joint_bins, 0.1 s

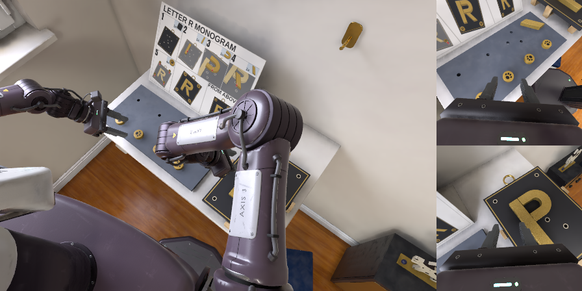R joints 106 -13 -133 96 -74 -6 62, 457 -62 77, 40 -42 -81, -71 -70 1, 44. L joints -16 93 -17 109 -27 20 -130, 423 328 72, 32 -55 -77, -86 -50 0, 50. Torso joints 743. Base. Camera 125 -172 906, 39 20 -90, 41 -91 -2

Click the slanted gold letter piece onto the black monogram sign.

130 127 127 133 134 120 121 102 128 128 128 128 128 128 128 115 128 128 128 128
